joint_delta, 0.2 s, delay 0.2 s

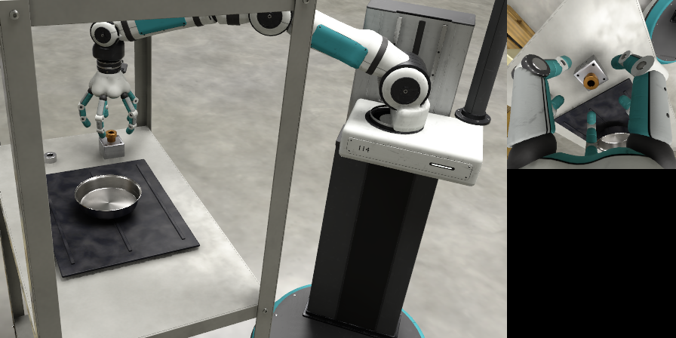R joints 79 62 48 0 70 -124, 199 -713 945, 0 0 -100, 71 70 0, 103, tips 0 -60 147, 57 -19 147, 35 48 147, -35 48 147, -57 -18 147. Torso joints 698. Camera 1482 46 1698, -83 -23 -51, -32 94 9

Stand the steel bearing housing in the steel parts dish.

R499533505500463501469t500516498i480507497m488483497r512483497l520507497
